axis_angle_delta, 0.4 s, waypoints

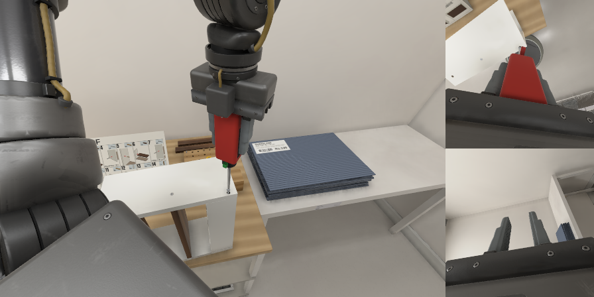R 248 -610 320, 99 -15 0, 0 0 -100, 32. L 321 195 486, 0 0 -100, 17 -99 0, 42. Base. Head 38 42. Camera 114 50 696, 59 46 -67, 61 -79 0

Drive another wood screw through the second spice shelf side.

right position: 0.1 0.1 0.0; rotation: -0.36 0.92 -0.14 0.1
left position: 0.1 0.1 -1.2; rotation: -0.47 0.59 -0.66 0.8; gripper: 3.2
